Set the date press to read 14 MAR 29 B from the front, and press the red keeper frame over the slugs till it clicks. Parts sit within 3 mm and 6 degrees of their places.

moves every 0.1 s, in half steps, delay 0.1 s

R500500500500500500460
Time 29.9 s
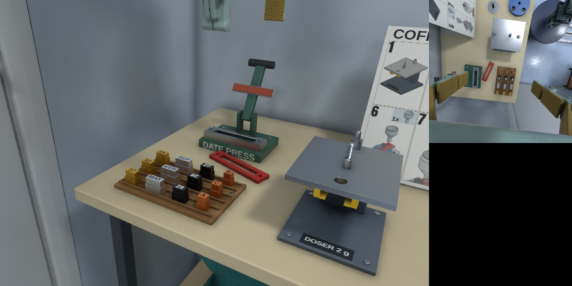C525 R514511375500600500450500414176e536352286

R493504503500500500460
R482512510500500500460
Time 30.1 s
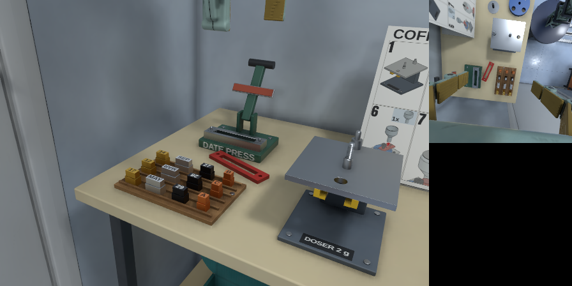C525 R514511375500600500449500414175e536352286

R464528520500500500460
R446546530500500500460
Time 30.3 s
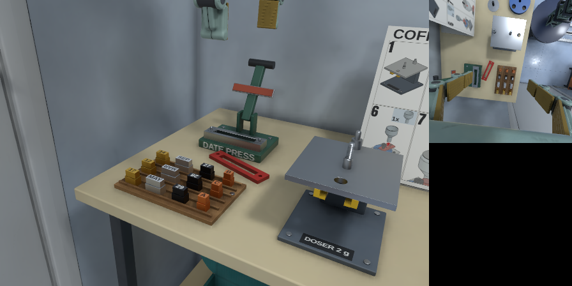C525 R510514377500600500449500414143e533354289

R437562537500498500460
R436570538502498501460
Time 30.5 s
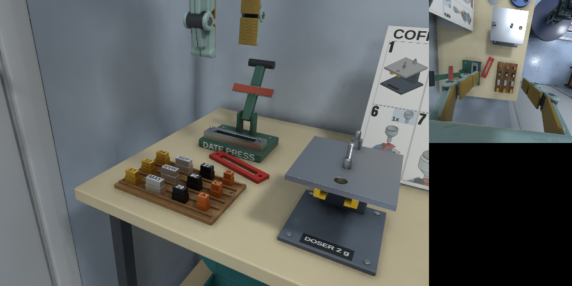C525 R505518379500600499450500414122e531357291

R436572536502500501460
R436572536503500502460
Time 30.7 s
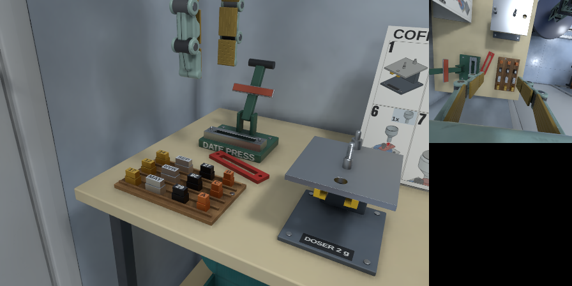C525 R499526383501600499450499413093e526363297

R436574536503498502460
R439574535503498502460
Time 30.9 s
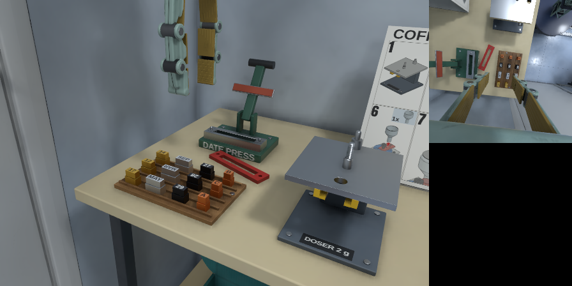C525 R490535388501600498450499413057e519374305

R441578534503500502467
R446582530
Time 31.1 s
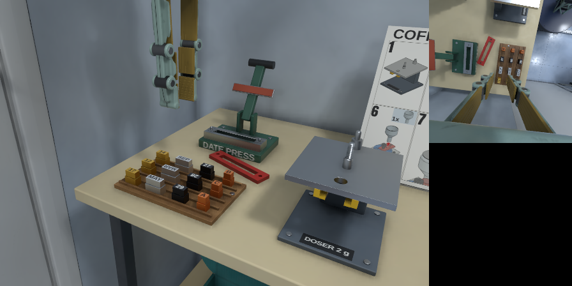C525 R484544392501600498450499413028e514382310

R460584523
R477586514
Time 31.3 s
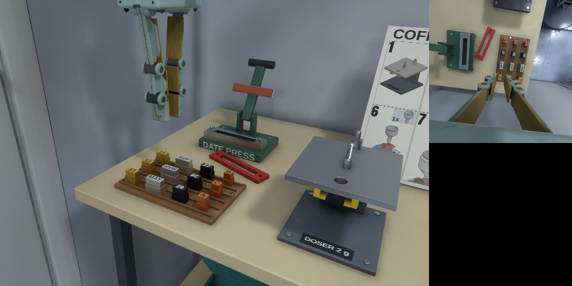C525 R480550394501600498450499413024e512385312

R491570506
R497546501
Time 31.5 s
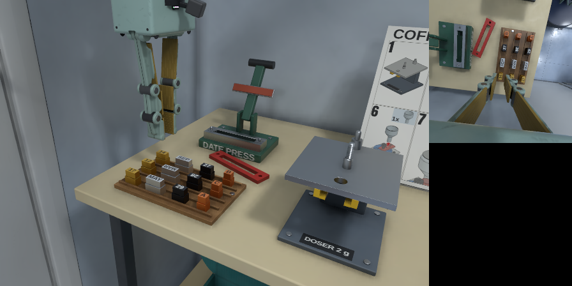C525 R478559395501600498450499413024e509392316

R500522500
hold
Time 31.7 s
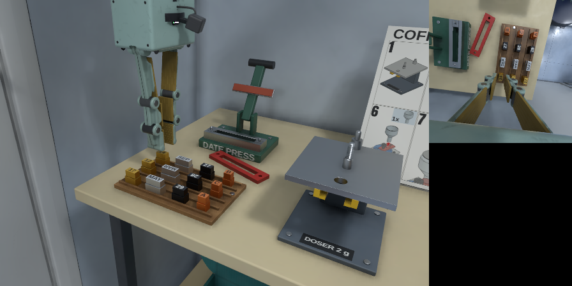C525 R478563395501600499450499413024e508396318

R500502500
hold
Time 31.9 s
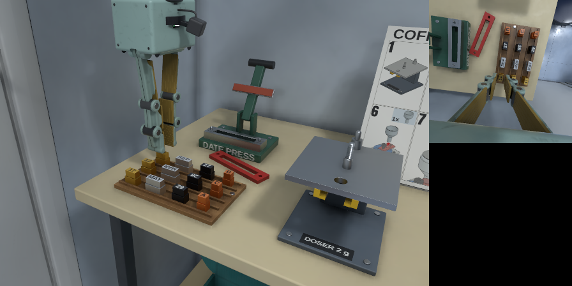C525 R478564395500600500450500413024e508396318

hold
R500506500
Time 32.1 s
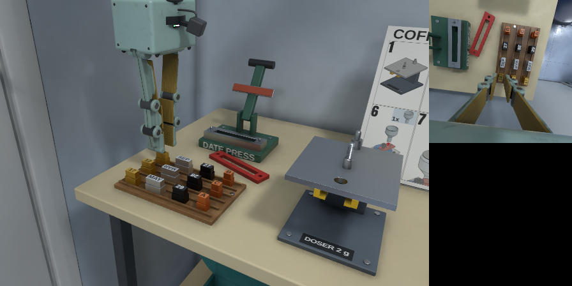C525 R478564395500600500450500413024e508395318

R498514499
R498520499
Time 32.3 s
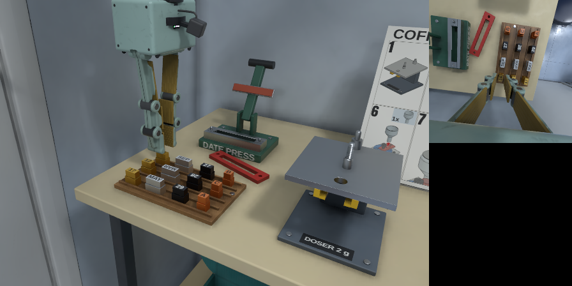C525 R478565395500600500450500413024e508396319

R500520500
R500514500
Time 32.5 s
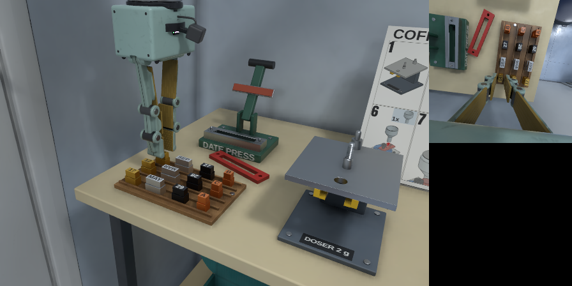C525 R478567395500600500450500413024e508398319

R500508500
hold
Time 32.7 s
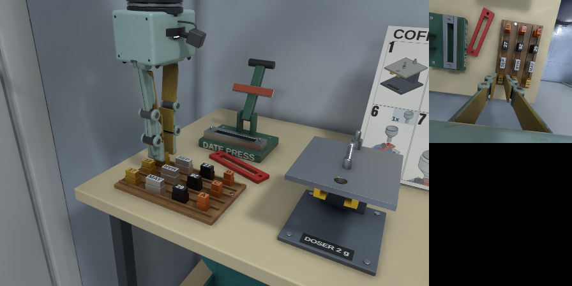C525 R478568395500600500450500413024e508398320

hold
R500500500502500501476
hold
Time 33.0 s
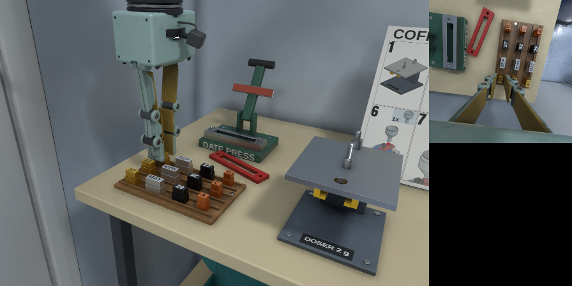C525 R478568395500600500450500413024e508398320

R500500500500500500500
hold
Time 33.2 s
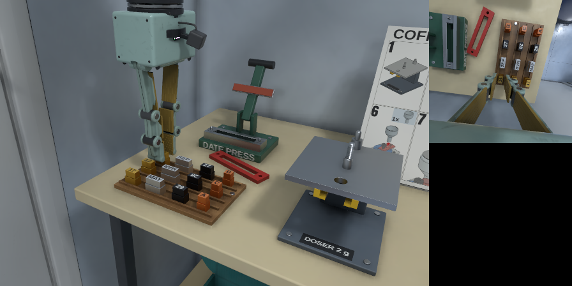C525 R478568395500600501450500413017e508398319

hold
hold
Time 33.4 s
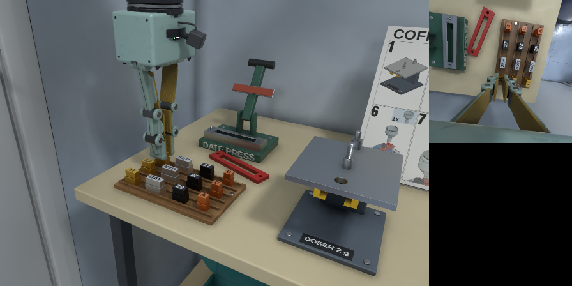C525 R478568395500600500450500413011e508398320

hold
hold
R500484500
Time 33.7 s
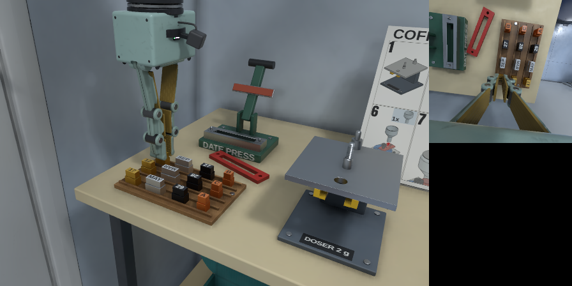C525 R478568395500600500450500413011e508398319

R502466501
R514444511
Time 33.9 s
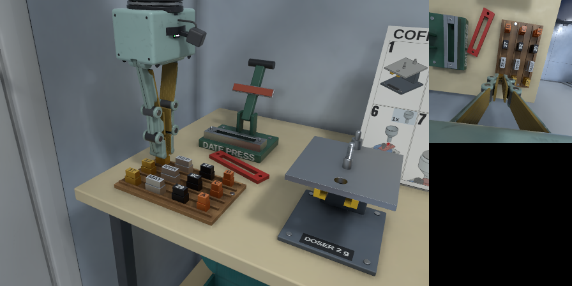C525 R478565395500600501450500413011e508396318

R528440527
R551456548
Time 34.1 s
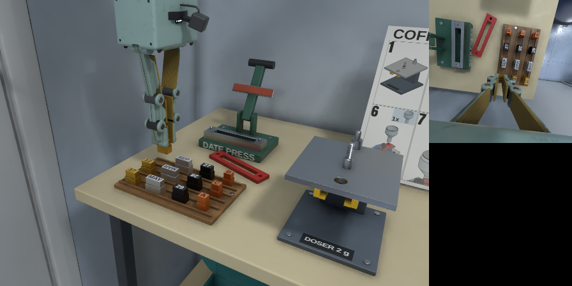C525 R480558397500600501450501413011e511392317

R570482566
R579502574
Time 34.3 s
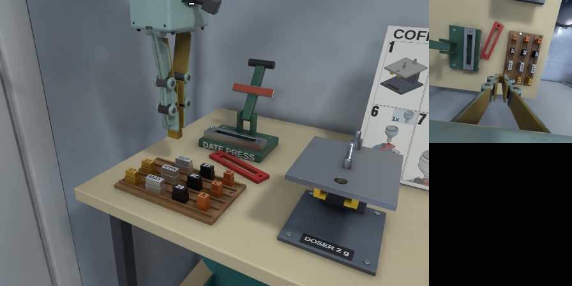C525 R487556404500600500451500413011e516394320

R580502575
R575502569
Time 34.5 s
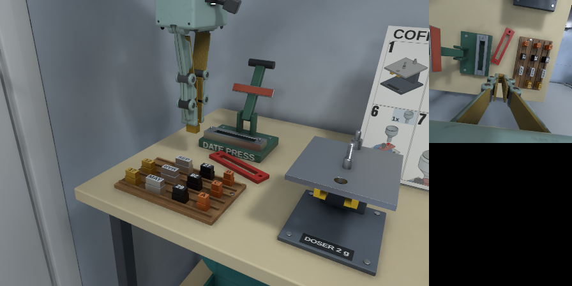C525 R494556410499600499450498413011e519396322

R565504559
R543508541
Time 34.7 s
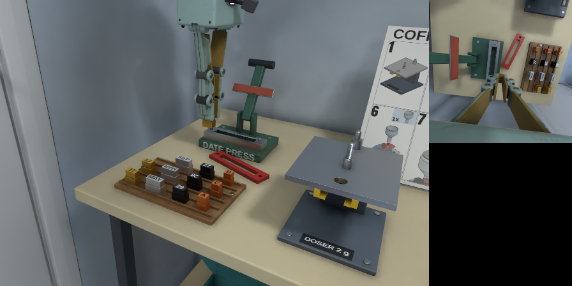C525 R501556417499600499450498413011e524400326

R524512522
hold
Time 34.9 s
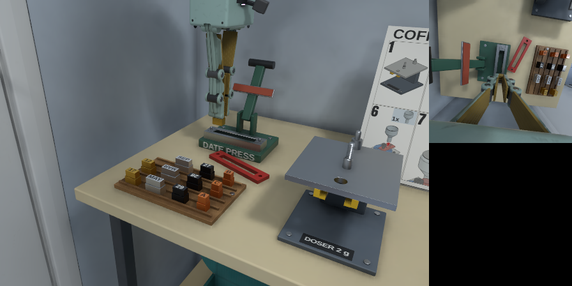C525 R505557421499600499450498413011e527402328

R502502501
hold
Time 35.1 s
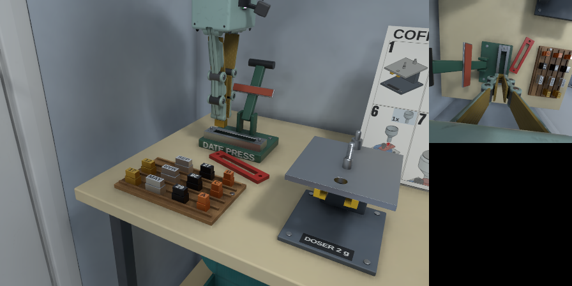C525 R506557421500600500450500413011e528403329

hold
hold
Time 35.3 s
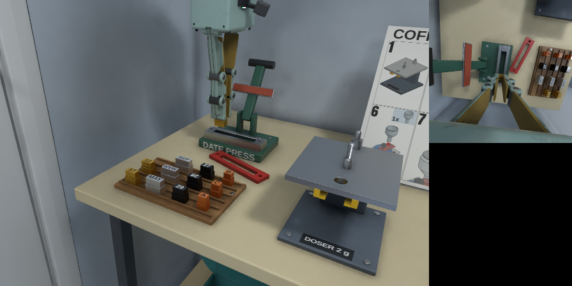C525 R506558421500600500450500413011e527403329

R500508500
R500518500
R499524502
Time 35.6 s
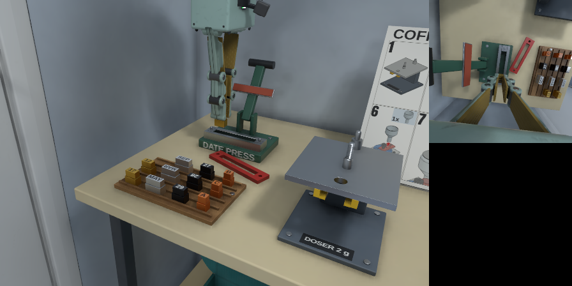C525 R506559421500600500450500413011e527404329

R499520502
R500520500
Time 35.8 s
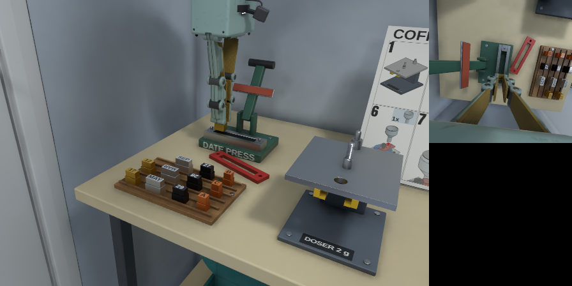C525 R506561422500600500450500413011e527406330

R500518500
R500516500
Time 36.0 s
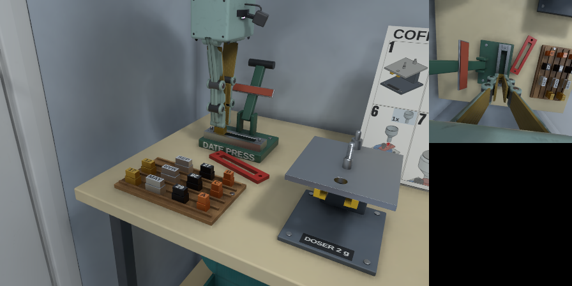C525 R506563421500600500450500413011e527406330

R497512501
R497508501
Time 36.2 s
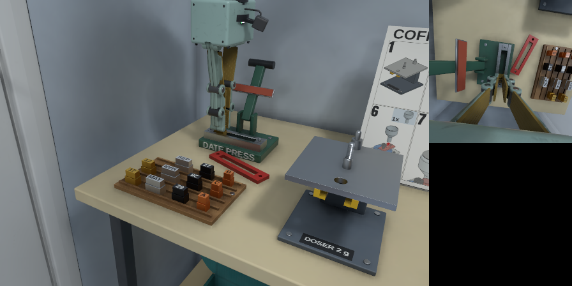C525 R506565422500600500450500413011e527408331

hold
hold
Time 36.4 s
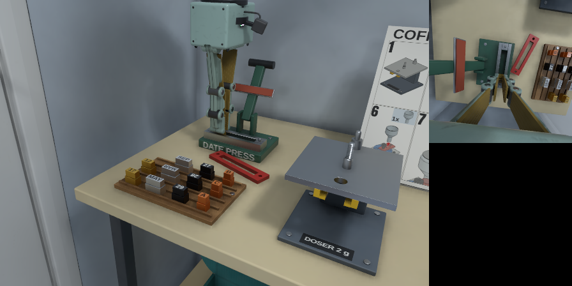C525 R506565422500600500450500413011e527408331

R500502500500500500513
hold
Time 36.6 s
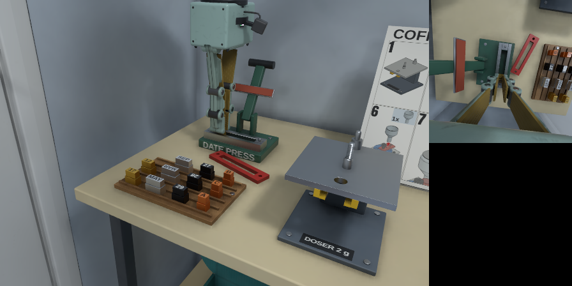C525 R506565422500600500450500413011e527408331

hold
hold
